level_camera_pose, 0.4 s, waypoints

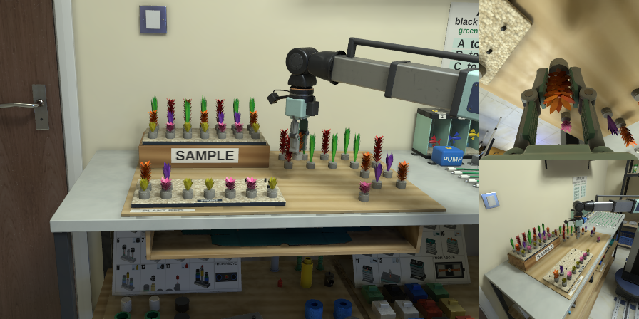R 169 329 1235, 1 100 0, 63 -1 78, 26. Base. Camera 445, 1 29 96, 100 -3 0
R542582559501600500563499578026 B500500500

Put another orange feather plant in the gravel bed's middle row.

R500580540500600500563500578020
